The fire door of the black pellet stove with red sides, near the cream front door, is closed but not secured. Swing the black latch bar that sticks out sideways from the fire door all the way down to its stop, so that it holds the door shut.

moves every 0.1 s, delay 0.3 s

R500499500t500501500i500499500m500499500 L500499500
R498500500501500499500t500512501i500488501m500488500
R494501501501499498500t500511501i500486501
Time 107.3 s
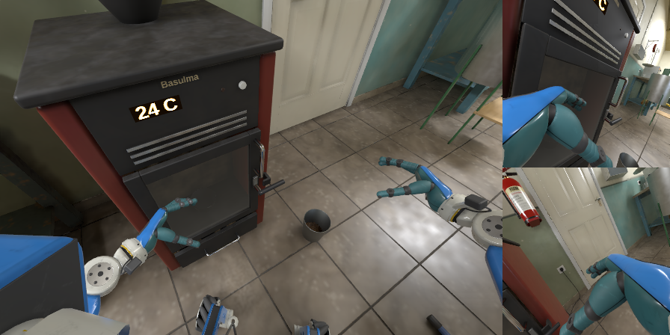C547 R588605342414532539540494592096t515488623i521606624m504606625e609610220 L463628322585545527519521404096t515512623i521394624m504394625e416610204

R488504503502498495500t500514501i500487500m500488500
R482507505504497491500t500513500i500488500m500488500
R476511507506496488500t500512500i500488500m500488500
R471513508507495486500t500512500i500488500m500488500
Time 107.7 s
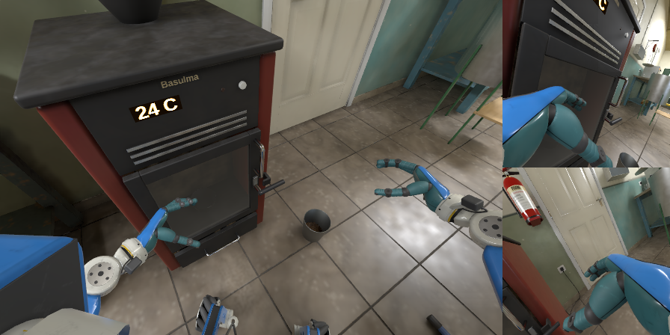C547 R587606342414533539539492592080t515499624i521593625m504596625e608610220 L463628322585545527519521404096t515512623i521394624m504394625e416610204

R469514509507494486500t500511500i500488500m500488500
R468514509507494485500t500510500i500488500m500488500
R469515510507494485500t500509500i500488500m500488500
R468514510508494485500t500510500i500488500m500488500e510492513
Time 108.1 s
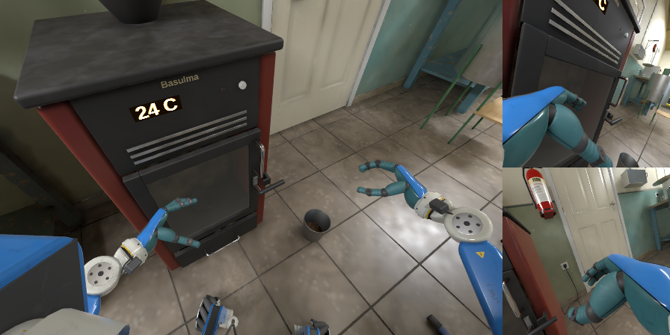C547 R575612346419546537529477593047t515515625i521576625m504579625e606612224 L463628322585545527519521404096t515512623i521394624m504394625e416610204

R469515510508495485500t500510500i500489500m500488500e525479516
R471516509507495485500t500511500i500494500m500494500e525477519
R471516510507495486500t500504500i500496500m500494500e511487521
R469515511507494486500t500505500e501495523
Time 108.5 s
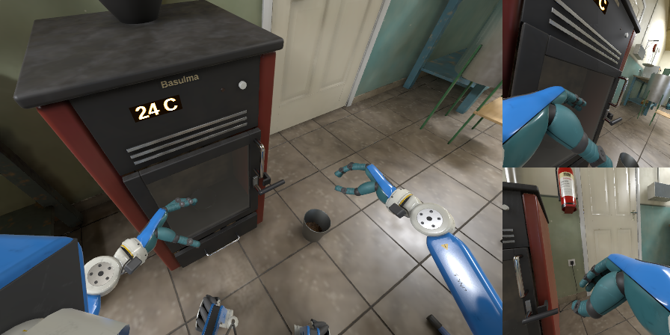C547 R563620350428559536515462591021t515527625i521561626m504564626e609609230 L463628322585545527520521404096t515512623i521394624m504394625e416610204

R469515511507494486500t500503499i500497499m500498499e498496524
R470515512507494485500t501511496i500493497m500496498e497496525
R471516512508495485500t500502500i500501500m500499500e495497526
R471516513508495485500i500503501e491500526
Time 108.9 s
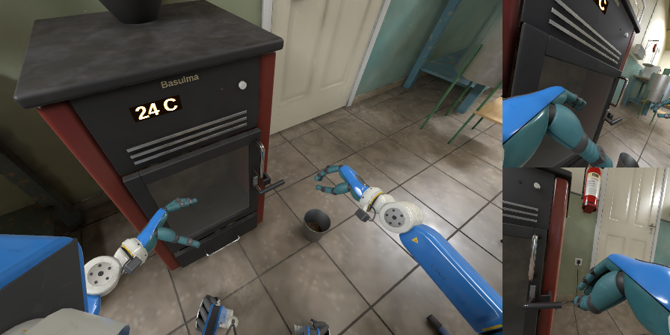C547 R552626354436568537501453588010t515533625i521558626m504559626e612606237 L463628322585545527520521404096t515512623i521394624m504394625e416610204

R471517514507494485500m500501501e488500526
R472516516507494485500e486500528
R476516516507495486500e487499526
R480514515506496488500e488498524
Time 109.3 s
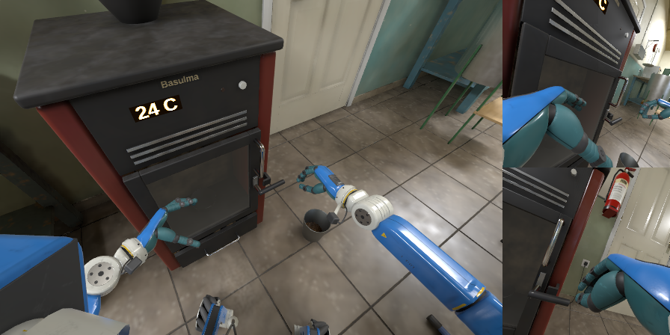C547 R539635360450577540481445581007t515536624i521558625m504557625e608605250 L463628322585545527520521404096t515512623i521394624m504394625e416610204

R485510512504496491500
R491506508503497494500
R496503504502499496500
R499500502
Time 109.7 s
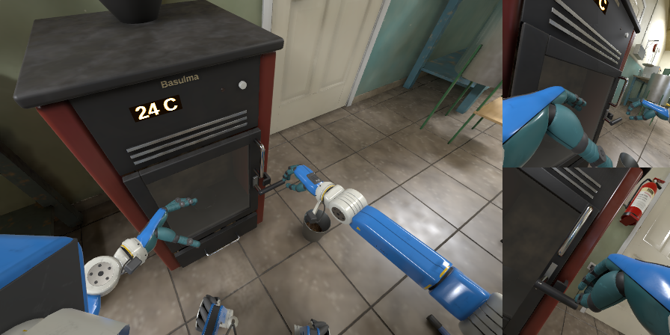C547 R532641366460581544467443575007t515535625i521558625m504557625e604604258 L463628322585545527520521404096t515512623i521394624m504394625e416610204

hold
hold
hold
hold
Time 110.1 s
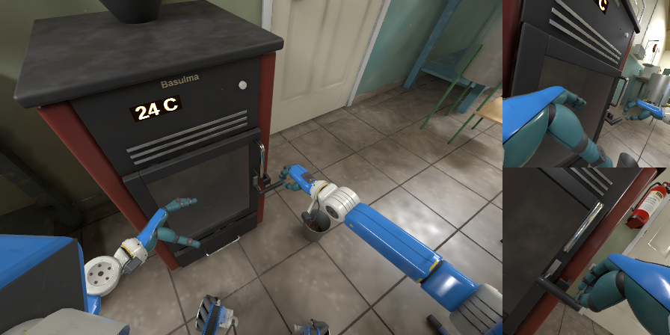C547 R530642368463581545463443573007t515535625i521558625m504557625e602604261 L463628322585545527520521404096t515512623i521394624m504394625e416610204

hold
R500497499
hold
hold
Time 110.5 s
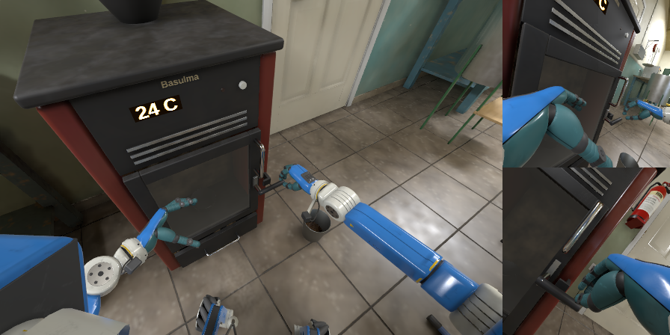C547 R530642368463581545463443574007t515535625i521558625m504557625e602604261 L463628322585545527520521404096t515512623i521394624m504394625e416610204

R500499499
hold
hold
R498501501
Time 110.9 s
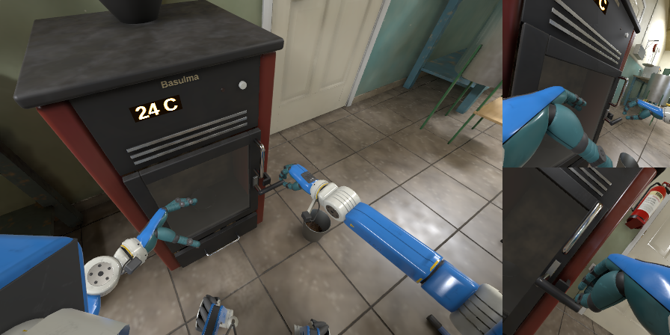C547 R530642368463581545463443574007t515535625i521558625m504557625e602604261 L463628322585545527519521404096t515512623i521394624m504394625e416610204

R497504503
R497509503
R497513504500500501500
R498517502499500504500
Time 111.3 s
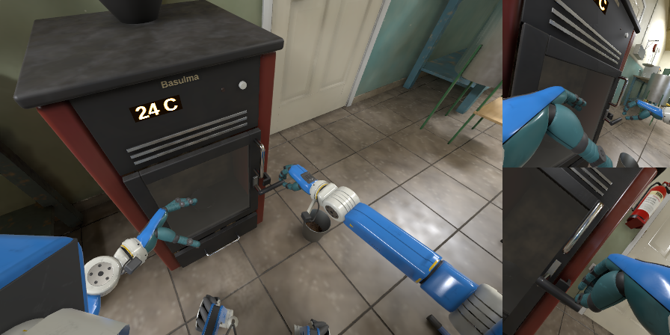C547 R530643369463581545463443574007t515535625i521558625m504557625e601604262 L463628322585545527520521404096t515512623i521394624m504394625e416610204

R500519501497500507500
R502519499496501512500
R501520500494501516500
R500521499493501518500
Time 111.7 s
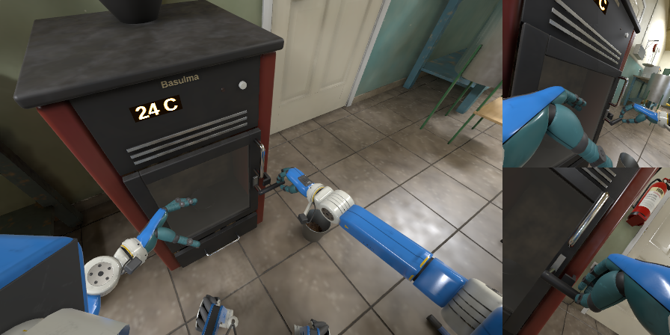C547 R529649370460581544465443574007t515536625i521558625m504557625e600604263 L463628322585545527520521404096t515512623i521394624m504394625e416610204

R498519500493501517500
R496519497493502517500m500501500
R493518496493502518500
R491518495493502518500
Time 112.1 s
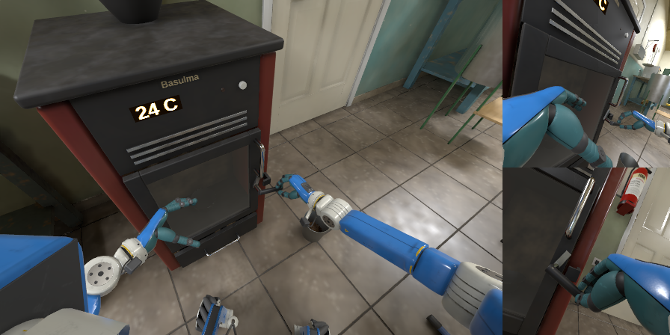C547 R528657369444573538479443579007t515536625i521558625m504558625e600600269 L463628322585545527520521404096t515512623i521394624m504394625e416610204

R489516495493502517500
R488515494493502517500i500499500
R486514492493502517500
R484512491493503517500
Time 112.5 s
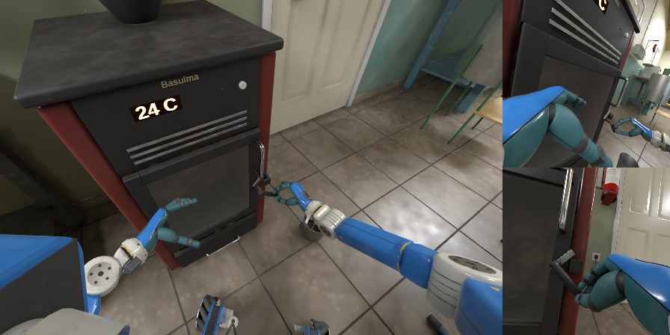C547 R525664368428560534496447585008t515535625i521559626m504558625e594600274 L463628322585545527520521404096t515512623i521394624m504394625e416610204

R483510491492503517500
R484507491493503516500i500498499
R484505492493503514500
R485503493494502512500
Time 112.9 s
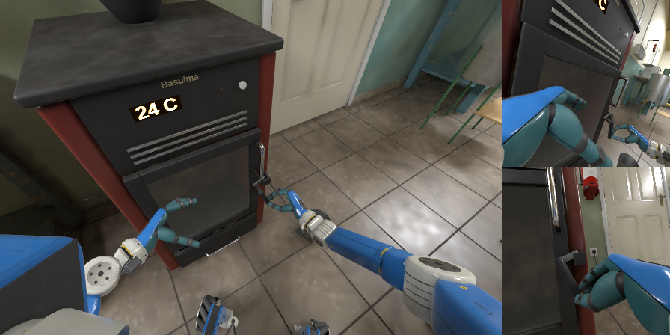C547 R519669365415542531512459590008t515535625i521558626m504558625e582606275 L463628322585545527520521404096t515512623i521394624m504394625e416610204

R488501495496502509500
R491500496498501506500
R491499497498500504500
R491499498
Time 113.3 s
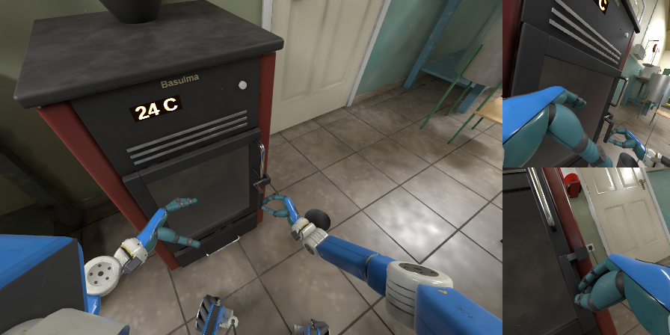C547 R515671362410530531521468592008t515535625i521558625m504558625e577609274 L463628322585545527519521404096t515512623i521394624m504394625e416610204

hold
Ri500496500
hold
R492498498t500493500i501504500m500507500
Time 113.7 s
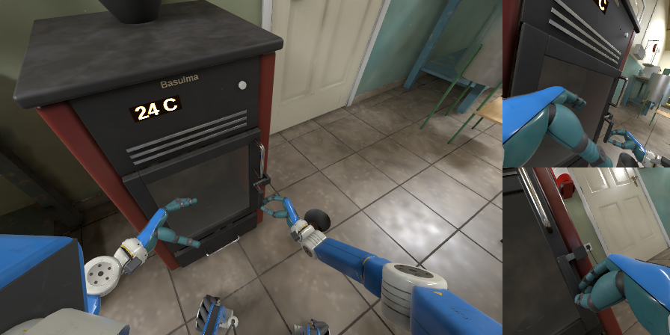C547 R514671362409526532524472593008t515535625i521559625m504558625e575610273 L463628322585545527519521404096t515512623i521394624m504394625e416610204

R495498500t500481500i501518499m500519500
R501498502t500470500i501534498m500525501 L499499499
R514496502t500466500i501544496m500534500
R526494497i499525499m500524500
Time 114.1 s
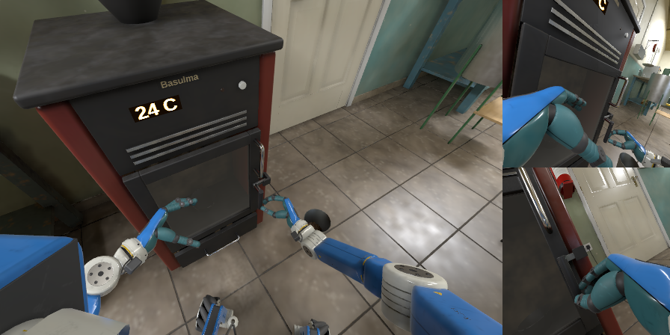C547 R514671362409526531524472593021t515529625i521564625m504566625e575609273 L463628322585545527520521404096t515512623i521394624m504394625e416610204

R531489487t500487499i499509500
R530485477i499497502
R528483471
R525481469
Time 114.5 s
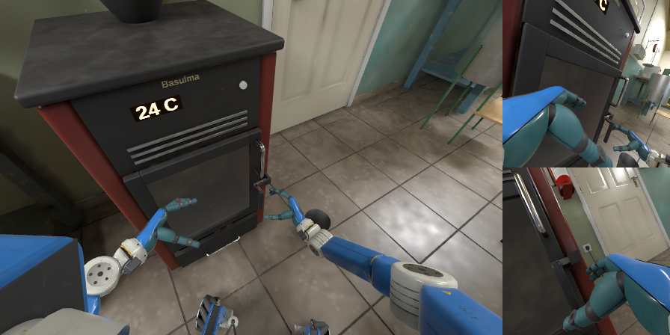C548 R520676361409527531524472593089t515496625i521602624m504598626e581614272 L461635321585545527519521404096t515512623i521394624m504394625e414617204

R521483471
R517485475
R511489483
R507493489
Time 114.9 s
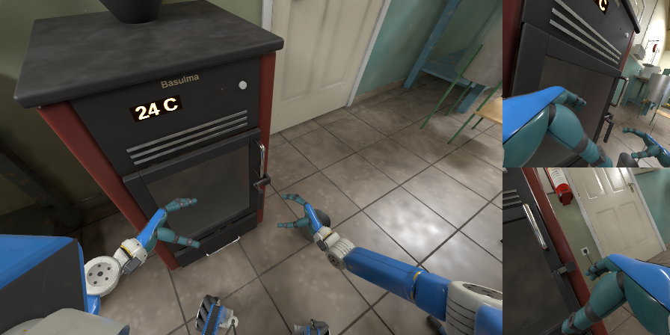C547 R533663349409527531523472593089t515495624i521599625m504599626e602604261 L463628321585545527519521404096t515512623i521394624m504394625e416610204

R503496495
R501498498
hold
hold
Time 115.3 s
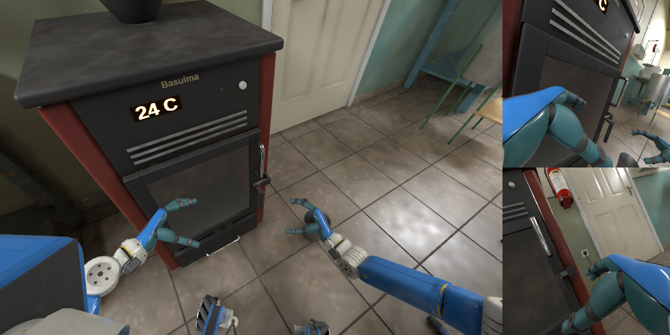C547 R536660344409527531523472593089t515495624i521599625m504599626e607602257 L463628322585545527519521404096t515512623i521394624m504394625e416610204

hold
hold
hold
hold
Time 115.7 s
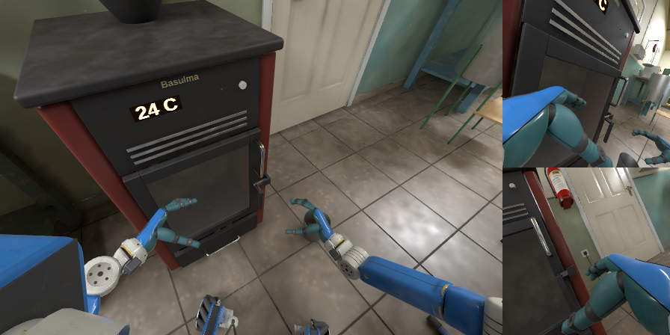C547 R536660344409527531523472593089t515495624i521599625m504599626e608602256 L463628321585545527519521404096t515512623i521394624m504394625e416610204

hold
hold
hold
hold
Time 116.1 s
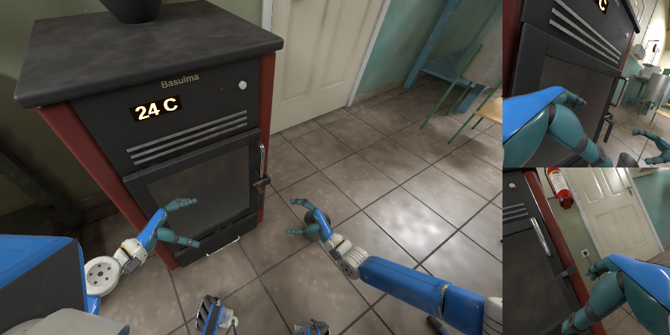C547 R536660344409527531523472593089t515495624i521599625m504599626e608602256 L463628321585545527520521404096t515512623i521394624m504394625e416610204

hold
hold
hold
hold
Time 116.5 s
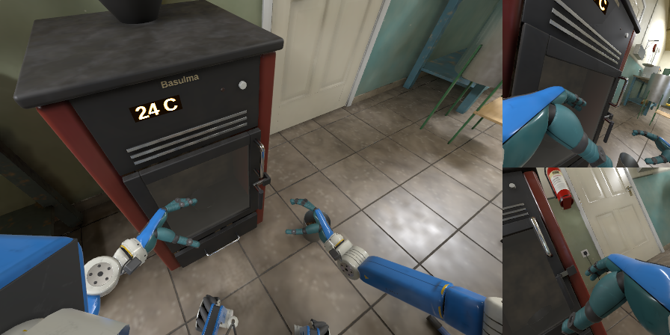C547 R536660344409527531523472593089t515495624i521599625m504599626e608602256 L463628321585545527519521404096t515512623i521394624m504394625e416610204

hold
hold
hold
hold
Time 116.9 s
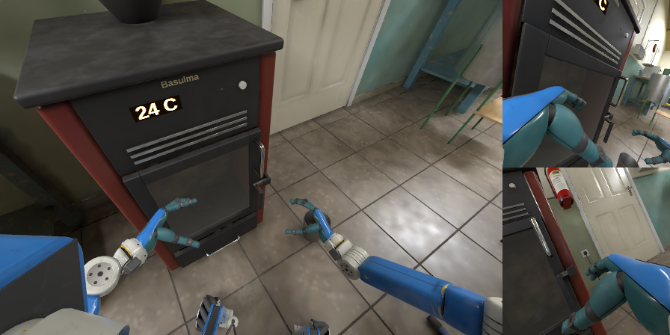C547 R536660344409527531523472593089t515495624i521599625m504599626e608602256 L463628321585545527520521404096t515512623i521394624m504394625e416610204

done
